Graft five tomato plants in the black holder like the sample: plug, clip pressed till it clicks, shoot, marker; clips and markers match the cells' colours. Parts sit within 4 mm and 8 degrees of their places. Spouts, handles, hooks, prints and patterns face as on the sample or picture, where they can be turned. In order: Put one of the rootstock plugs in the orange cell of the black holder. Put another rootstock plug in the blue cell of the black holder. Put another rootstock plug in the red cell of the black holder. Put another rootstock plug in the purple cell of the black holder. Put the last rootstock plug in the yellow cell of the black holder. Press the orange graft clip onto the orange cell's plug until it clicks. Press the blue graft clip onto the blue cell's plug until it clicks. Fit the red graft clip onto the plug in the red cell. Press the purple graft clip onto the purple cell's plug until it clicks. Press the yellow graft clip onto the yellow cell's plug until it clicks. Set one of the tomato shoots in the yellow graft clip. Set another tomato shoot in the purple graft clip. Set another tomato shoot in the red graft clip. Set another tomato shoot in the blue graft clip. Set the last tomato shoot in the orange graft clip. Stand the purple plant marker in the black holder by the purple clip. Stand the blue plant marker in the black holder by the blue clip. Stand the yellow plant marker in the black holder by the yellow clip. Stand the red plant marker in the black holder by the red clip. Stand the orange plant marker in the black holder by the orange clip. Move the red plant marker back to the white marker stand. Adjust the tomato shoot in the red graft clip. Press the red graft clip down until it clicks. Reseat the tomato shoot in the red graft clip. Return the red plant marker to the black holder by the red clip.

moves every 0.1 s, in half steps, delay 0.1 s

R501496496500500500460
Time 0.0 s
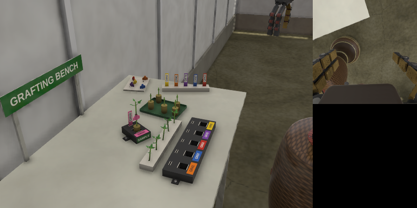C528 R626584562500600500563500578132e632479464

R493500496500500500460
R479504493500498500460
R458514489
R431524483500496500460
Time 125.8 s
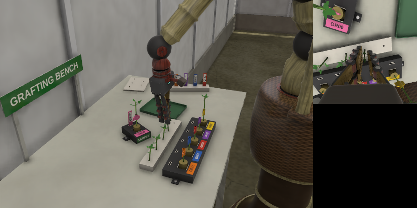C528 R505646493509600504551492586013e576505508

hold
hold
hold
hold
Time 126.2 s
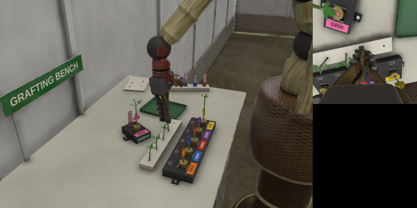C528 R505646493509600504551492586002e576505508

hold
hold
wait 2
R500484500
R500468500
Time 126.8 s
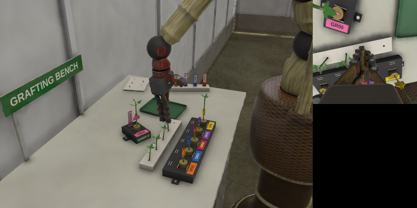C528 R505645493509600504551492586001e576505508

R501448498
R510436497499498502500
R533428493499494502500
R558424491499492502500
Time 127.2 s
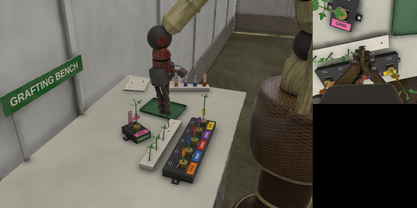C528 R505635493507600503550494586001e580501509

R577424487497490505500
R587424485497488505500
R591428484497486505500
R585434483497486505500
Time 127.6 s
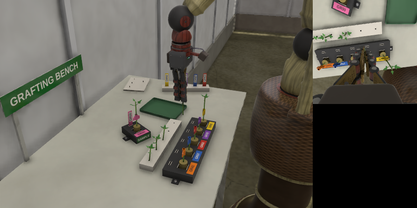C528 R521620490503600502543497590001e599489511

R571460487497490503500
R555488489498492501500
R531514494
R512522497
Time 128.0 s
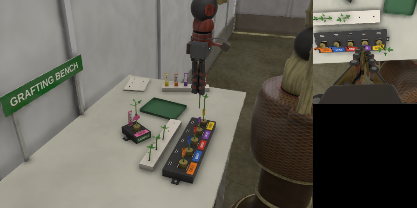C528 R534614488500600501537500593001e615483514

R504518499498500501500
R504504501
hold
hold
